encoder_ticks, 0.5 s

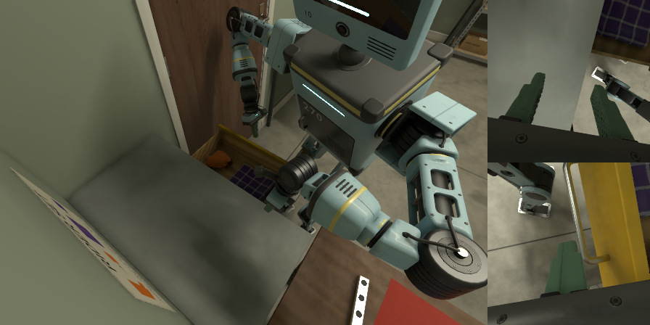R joints 36 92 -78 141 -138 29 -50, 167 -288 754, 5 41 -91, 92 33 20, 0. L joints 119 42 -99 126 -93 72 15, 397 111 943, 6 -19 -98, -94 -34 1, 54. Torso joints 431. Base. Camera 676 335 1617, -34 -48 -81, -83 56 2
2461,3094,1159,3648,482,2381,1477,0,3403,2521,917,3484,989,2863,2217,54,431,0,0,2048

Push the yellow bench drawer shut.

2423,2974,1145,3576,270,2383,1610,0,3403,2521,916,3484,989,2863,2217,54,431,0,0,2048
